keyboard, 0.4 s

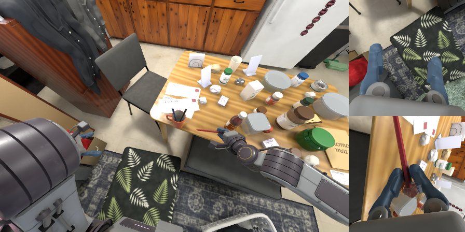R 205 489 174, -14 70 70, -24 -71 66, 9. L -318 456 115, 21 93 31, 53 15 -83, 72. Base. Camera 671, 0 89 47, 100 0 0

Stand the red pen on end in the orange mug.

R> a59 r31 w9 i6 q22 l18 x9
